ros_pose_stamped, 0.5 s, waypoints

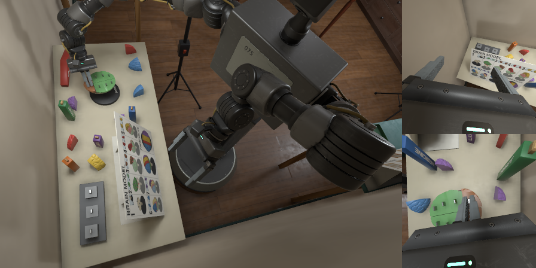R 471 -555 943, 16 47 -87, 95 -32 0, 5. L 512 59 1331, 71 -1 -71, -32 -89 -31, 110. Base. Camera 690 130 1955, -41 -15 -90, -70 68 21
right_pose: {position: {x: 0.4714, y: -0.5547, z: 0.9430}, orientation: {x: -0.786, y: -0.562, z: -0.210, w: 0.150}}
right_gripper: {position: 0.0048}
left_pose: {position: {x: 0.5123, y: 0.0595, z: 1.3306}, orientation: {x: -0.898, y: 0.214, z: -0.374, w: 0.086}}
left_gripper: {position: 0.1100}
base: {forward: 0.0000, left: 0.0000, turn_left: 0.000}

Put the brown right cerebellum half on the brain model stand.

right_pose: {position: {x: 0.4689, y: -0.5569, z: 0.9381}, orientation: {x: -0.786, y: -0.562, z: -0.210, w: 0.150}}
right_gripper: {position: 0.0000}
left_pose: {position: {x: 0.5119, y: 0.0595, z: 1.3309}, orientation: {x: -0.898, y: 0.214, z: -0.374, w: 0.086}}
